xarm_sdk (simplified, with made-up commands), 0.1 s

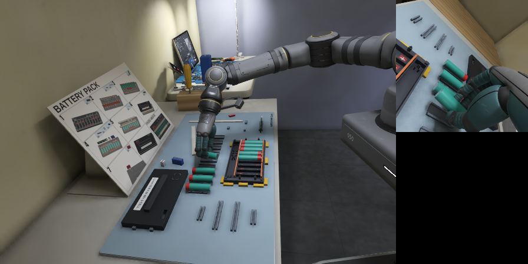R 538 -130 56, 7 9 -99, 49 86 12, 14, tips 13 27 104, 17 53 105, 4 53 105. Base. Camera 554 582 481, 0 -89 -45, -99 6 -12
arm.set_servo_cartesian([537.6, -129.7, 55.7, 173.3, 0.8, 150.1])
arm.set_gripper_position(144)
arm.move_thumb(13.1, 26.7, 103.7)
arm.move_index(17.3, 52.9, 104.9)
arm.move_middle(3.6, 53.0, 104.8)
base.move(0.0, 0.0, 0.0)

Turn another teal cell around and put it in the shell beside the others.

arm.set_servo_cartesian([520.7, -126.0, 62.0, 171.9, 1.5, 125.3])
arm.set_gripper_position(5)
arm.move_thumb(13.9, 36.5, 100.6)
arm.move_index(17.7, 45.6, 102.9)
arm.move_middle(3.7, 48.7, 103.1)
base.move(0.1, -0.1, 0.0)
